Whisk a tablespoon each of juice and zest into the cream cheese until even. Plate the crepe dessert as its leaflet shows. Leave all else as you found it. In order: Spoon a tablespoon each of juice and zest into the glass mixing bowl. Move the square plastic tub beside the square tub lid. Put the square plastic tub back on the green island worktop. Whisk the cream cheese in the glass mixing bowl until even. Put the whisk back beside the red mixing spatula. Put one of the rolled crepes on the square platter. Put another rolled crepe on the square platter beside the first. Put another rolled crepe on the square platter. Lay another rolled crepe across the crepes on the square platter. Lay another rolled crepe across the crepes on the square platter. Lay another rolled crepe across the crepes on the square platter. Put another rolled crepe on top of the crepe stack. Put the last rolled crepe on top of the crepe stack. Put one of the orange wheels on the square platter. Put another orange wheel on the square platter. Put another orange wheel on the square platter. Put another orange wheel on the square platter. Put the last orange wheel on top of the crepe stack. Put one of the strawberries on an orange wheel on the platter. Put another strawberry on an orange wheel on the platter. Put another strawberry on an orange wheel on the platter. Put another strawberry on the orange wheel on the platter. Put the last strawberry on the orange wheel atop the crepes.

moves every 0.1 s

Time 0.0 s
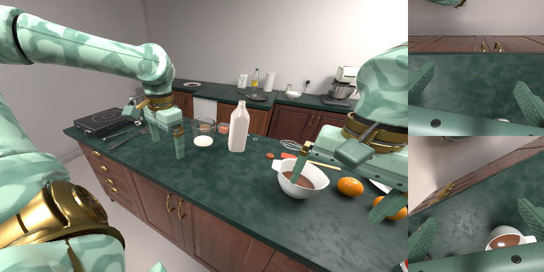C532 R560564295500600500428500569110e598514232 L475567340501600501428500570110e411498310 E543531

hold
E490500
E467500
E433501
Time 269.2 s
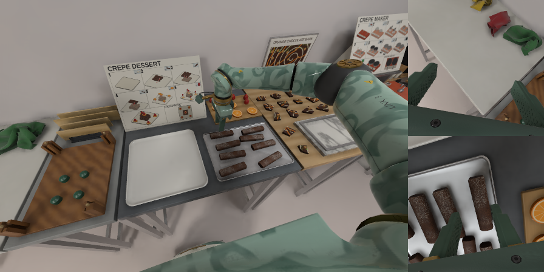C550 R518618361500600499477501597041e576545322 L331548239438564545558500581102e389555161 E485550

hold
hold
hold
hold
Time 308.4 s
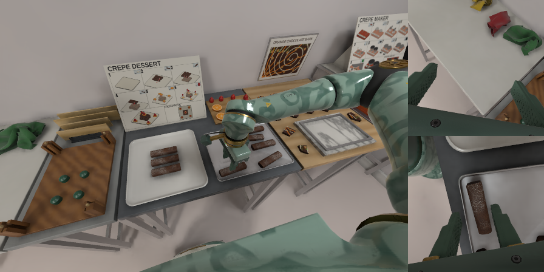C550 R523618316500600500466501594041e593543316 L331548239438564545558500581102e389556161 E485550

hold
hold
hold
hold
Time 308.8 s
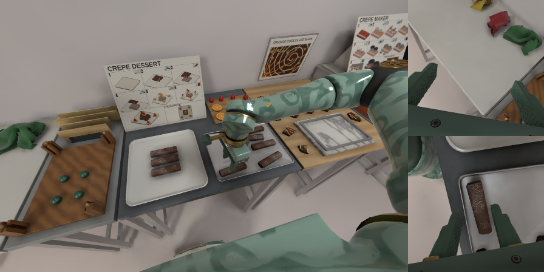C550 R523618316500600500466501594041e593543316 L331548239438564545558500581102e389556161 E485550

hold
hold
hold
hold
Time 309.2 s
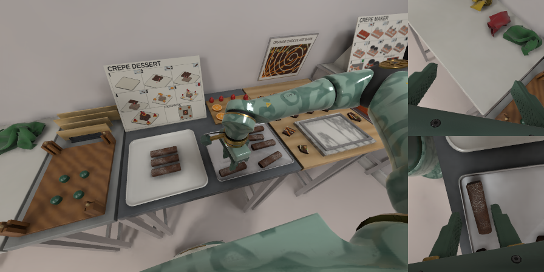C550 R523618316500600499466501594041e593543316 L331548239438564545558500581102e389556161 E485550

hold
hold
hold
hold
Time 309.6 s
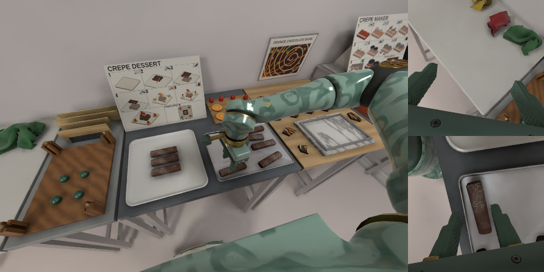C550 R523618316500600499466501594041e593543316 L331548239438564545558500581102e389556161 E485550

hold
R506508502
R512517504
R517525506
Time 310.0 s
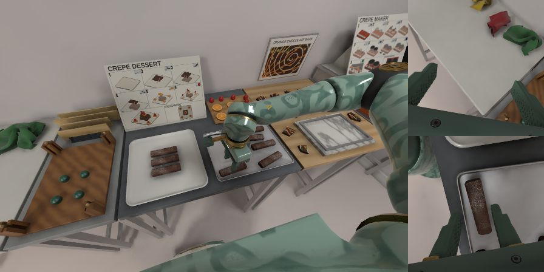C550 R525621317500600500466501594041e595545315 L331548239438564545558500581102e389556161 E485550

R516529506501500500500
R511528503
R504524501
R501519500
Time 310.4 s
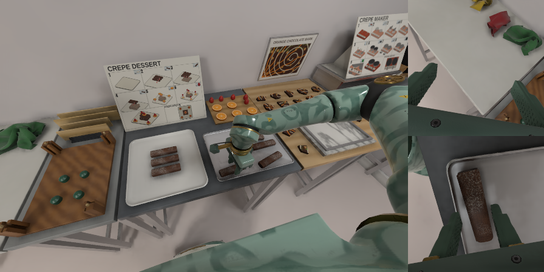C550 R530633318500600500466500594041e597550313 L331548239438564545558500581102e389556161 E485550

R500514500
R500507500
R500502500
hold
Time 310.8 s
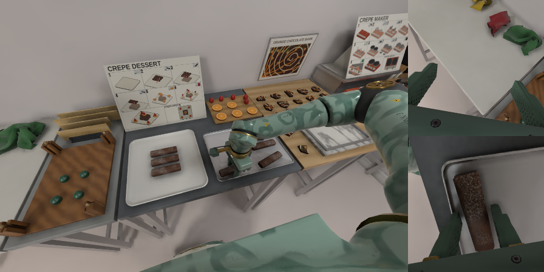C550 R530637318500600500466500594041e596552313 L331548239438564545558500581102e389556161 E485550

R500500500500500500497
R500500500500500500496
hold
R500499499500500500497
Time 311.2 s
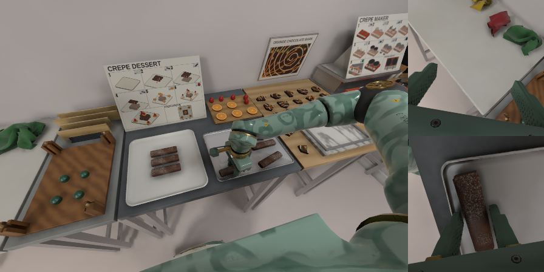C550 R530637318500600500466500594037e596553313 L331548239438564545558500581102e389556161 E485550

hold
R501499500500500500497
hold
R500500500500500500497
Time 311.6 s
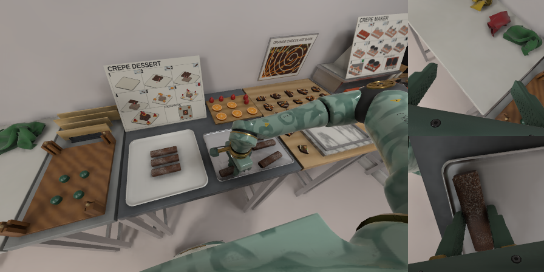C550 R530637318500600500466500594031e596552313 L331548239438564545558500581102e389556161 E485550

hold
R500500500
R500495500
R500485500
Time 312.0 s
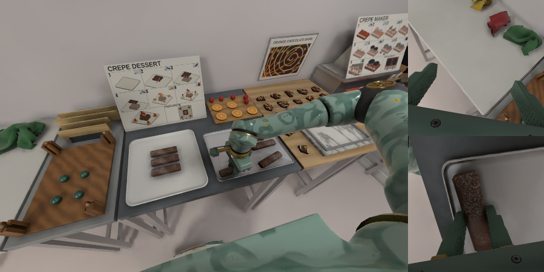C550 R530636318500600500466500594029e596552313 L331548239438564545558500581102e389556161 E485550

R500478500
R500475500
R500481499
R500490499
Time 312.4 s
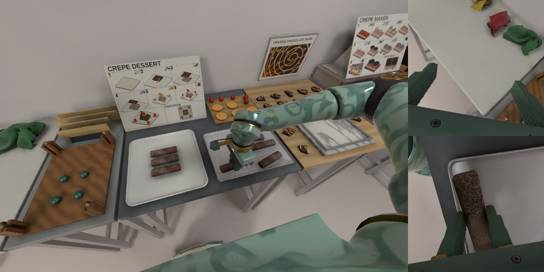C550 R530627318500600500466500594029e598547313 L331548239438564545558500581102e389556161 E485550

hold
hold
hold
hold
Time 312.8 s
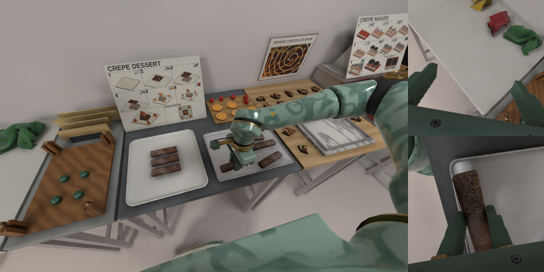C550 R530626318500600500466500594029e598547313 L331548239438564545558500581102e389556161 E485550

hold
hold
hold
hold
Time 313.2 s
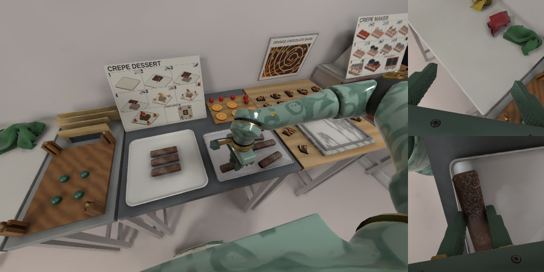C550 R530627318500600500466500594029e598547313 L331548239438564545558500581102e389556161 E485550

hold
hold
hold
hold
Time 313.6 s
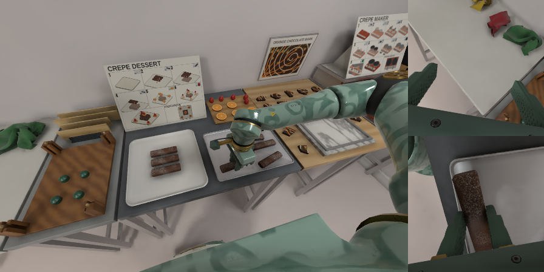C550 R530627318500600500466500594029e598547313 L331548239438564545558500581102e389556161 E485550

R487499502500492500500
R473497504500483500500
R456495507500473500500
R446494508500467501500
